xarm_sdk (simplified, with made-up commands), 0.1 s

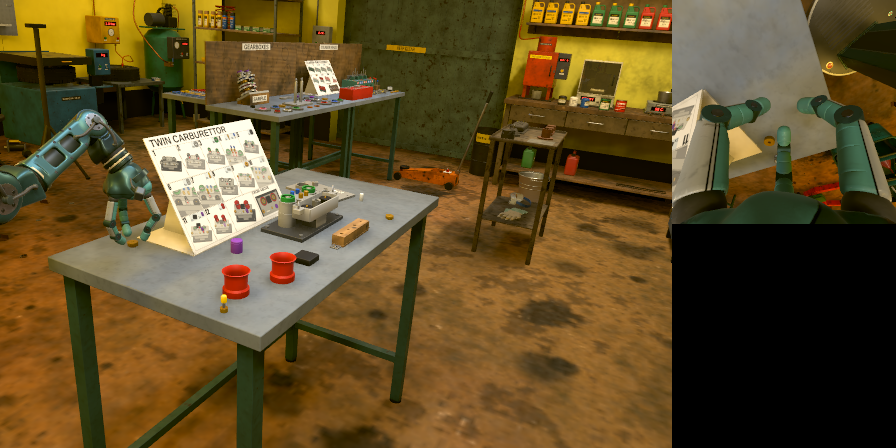R 187 364 82, 1 0 -100, -96 -27 -1, 37, tips 0 -27 152, 23 13 152, -23 13 152. Base. Camera 793 -644 545, -14 93 -35, 98 17 7
arm.set_servo_cartesian([186.7, 363.8, 81.7, -179.5, -0.2, -74.4])
arm.set_gripper_position(214)
arm.move_thumb(0.0, -27.3, 152.3)
arm.move_index(23.1, 13.3, 151.9)
arm.move_middle(-23.3, 13.4, 151.8)
base.move(0.0, 0.0, 0.0)

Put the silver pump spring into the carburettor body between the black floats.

arm.set_servo_cartesian([138.5, 383.3, 79.0, -180.2, 0.1, -72.9])
arm.set_gripper_position(222)
arm.move_thumb(0.0, -27.4, 152.5)
arm.move_index(23.9, 13.7, 152.2)
arm.move_middle(-24.1, 13.8, 152.1)
base.move(-0.1, 0.0, 0.0)
